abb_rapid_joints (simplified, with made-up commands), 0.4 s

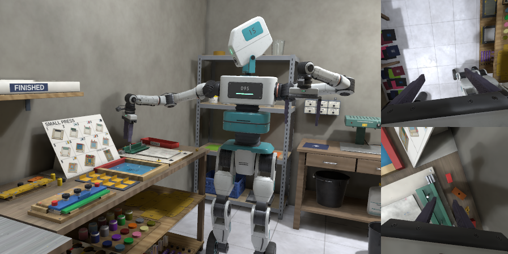R joints -26 70 37 75 -116 93 7, 280 -714 880, -2 -11 -99, -55 -83 10, 53. L joints 112 70 -91 114 -75 105 -134, 380 330 1079, 0 0 -100, 0 -100 0, 128. Torso joints 386. Base. Camera 1981 373 1275, -92 -35 -15, -36 93 3
T_ROB_R: MoveAbsJ [-25.9,70.3,37.2,75.3,-116.0,92.9,7.4], v10, fine, tool0;
T_ROB_R: g_MoveTo 52.6;
T_ROB_L: MoveAbsJ [111.9,70.0,-90.9,114.3,-74.8,104.7,-133.8], v10, fine, tool0;
T_ROB_L: g_MoveTo 128.0;
Set_torso [385.6];
Set_base [0.0,0.0,0.0];

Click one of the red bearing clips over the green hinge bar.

T_ROB_R: MoveAbsJ [-12.9,75.0,18.9,71.9,-119.6,87.2,46.4], v200, fine, tool0;
Set_base [0.1,0.0,0.0];
